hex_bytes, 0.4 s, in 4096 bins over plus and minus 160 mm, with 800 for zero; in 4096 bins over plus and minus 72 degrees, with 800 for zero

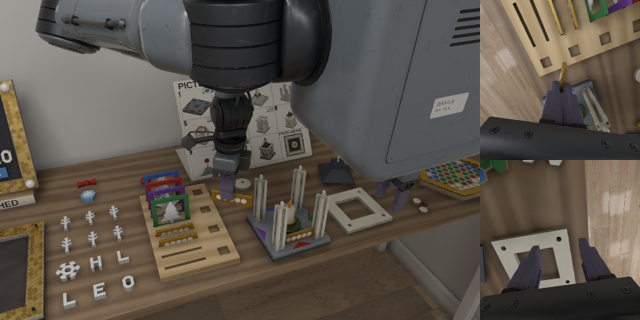R 407 683 847, 0 100 0, 38 0 -92, 56. L -18 581 739, -3 100 2, 21 -1 98, 5. Base. Camera 749, 1 55 83, 100 -2 0

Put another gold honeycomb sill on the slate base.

8008008008008008006744C1A4D6067EC821A4EFFF800800800
